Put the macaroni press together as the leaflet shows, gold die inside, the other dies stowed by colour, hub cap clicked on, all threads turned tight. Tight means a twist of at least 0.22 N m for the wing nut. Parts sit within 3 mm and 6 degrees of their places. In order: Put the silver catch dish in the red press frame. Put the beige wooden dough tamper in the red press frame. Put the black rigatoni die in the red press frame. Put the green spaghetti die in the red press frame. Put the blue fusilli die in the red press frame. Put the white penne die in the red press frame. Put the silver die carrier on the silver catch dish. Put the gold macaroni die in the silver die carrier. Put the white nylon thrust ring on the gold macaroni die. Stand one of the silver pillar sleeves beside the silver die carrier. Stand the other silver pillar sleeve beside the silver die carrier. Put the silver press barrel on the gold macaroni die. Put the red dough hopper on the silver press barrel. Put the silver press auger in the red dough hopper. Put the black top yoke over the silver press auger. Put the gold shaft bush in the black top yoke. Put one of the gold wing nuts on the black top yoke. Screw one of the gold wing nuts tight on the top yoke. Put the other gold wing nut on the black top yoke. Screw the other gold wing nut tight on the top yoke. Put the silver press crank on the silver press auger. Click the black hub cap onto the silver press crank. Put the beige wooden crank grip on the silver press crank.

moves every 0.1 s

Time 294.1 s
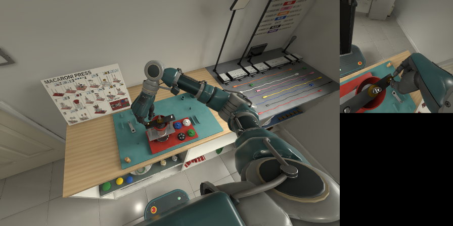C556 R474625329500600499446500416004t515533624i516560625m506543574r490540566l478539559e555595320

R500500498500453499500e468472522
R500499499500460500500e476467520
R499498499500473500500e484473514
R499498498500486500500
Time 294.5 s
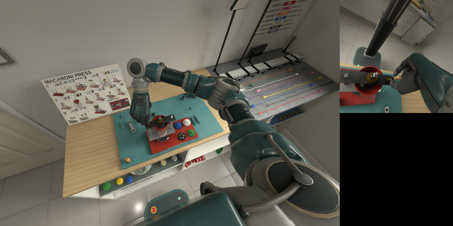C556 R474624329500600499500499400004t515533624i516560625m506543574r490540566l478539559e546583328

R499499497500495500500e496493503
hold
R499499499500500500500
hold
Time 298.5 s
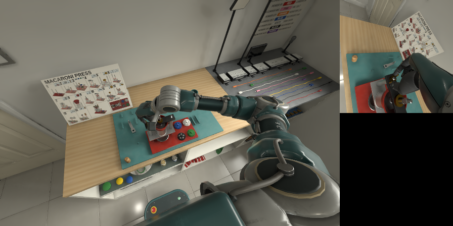C556 R473630330500600500409500542006t513531624i515562625m506543574r490540566l479539559e577590313

R500499499500510500500
R500499499501510500500t513509498
R499499499501510499500
R499499499500510499500t514509497
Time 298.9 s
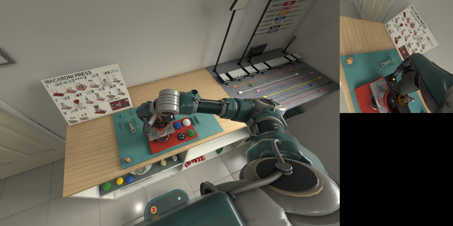C556 R474630330500600500415500553006t512531624i515562626m506543574r490540566l479539559e576592313

R500500499500511500500
R500500499500497500500t515510497i499496499
hold
Rt515510497
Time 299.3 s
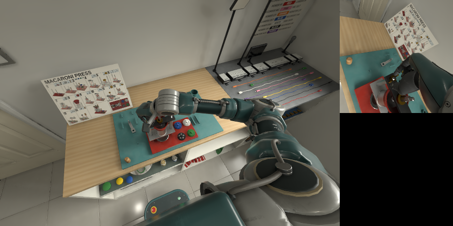C556 R473630330500600500415500553006t514531624i515561626m506543574r490540566l479539559e576592312

Rt514511497
Ri499495499
R499499498501498500500t515507497i499500499
R499500498501491499500t515506497
R498499498500485499500t514505498i498501499
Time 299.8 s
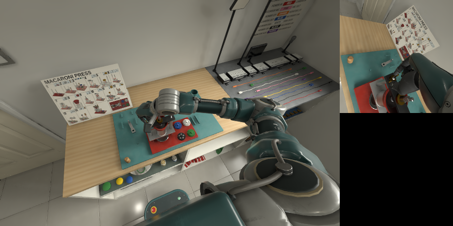C556 R474630330501600501412500547006t516532624i515562625m506543574r490540566l479539559e576591313

R498496497500483500500
R498493497500486501500t511504499i498502500
R498489496500492500500t509503499
R498486495500497500500i499502500
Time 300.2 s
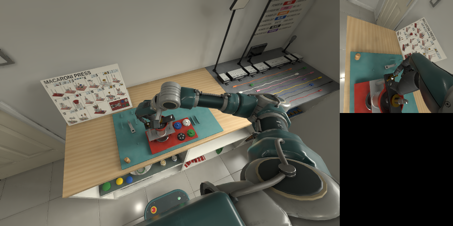C556 R473628330501600501404501529008t522531624i515564625m506543574r490540566l478539559e577588313

R497486496t504504499
R498490498t497500500
Rt491496501
Rt490495501i500500501
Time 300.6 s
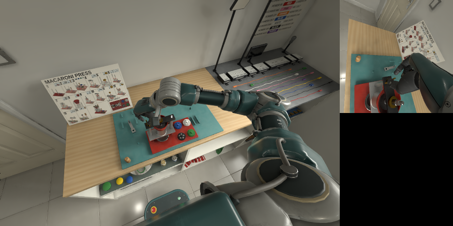C556 R473624329501600501404500528007t522533624i515565625m506543574r490540566l478539559e577587315

hold
R500500499
R499498501t499497500i500502499
R497495504
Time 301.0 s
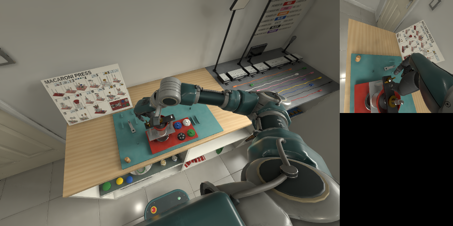C556 R473624330501600501404500528010t516529624i515565626m506543574r490540566l479539559e577587315

R495498511
R492509521500502500500
R490521530500503500500
R488529534500503500500
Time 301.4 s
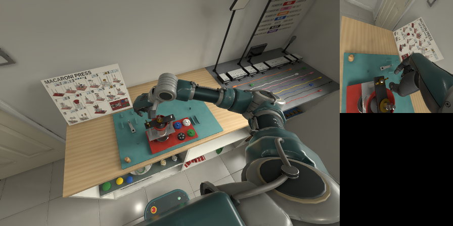C556 R470628339501600500405500531013t515527624i515567625m506543574r490540566l478539559e573588317

R488532536500503500500
R488533536501503500500
R488533536501503500500
R487533536501503500500
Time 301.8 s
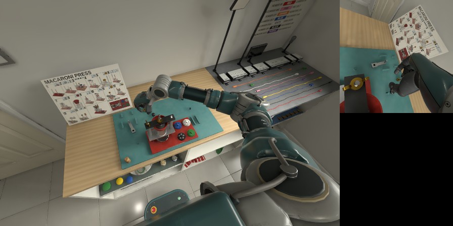C556 R466642354501600499406501534013t515527624i515567625m506543574r490540566l478539559e565593318

R487534536501503500500
R487534536501503501500e472507505
R488533536501503501500
R488532537501504500500
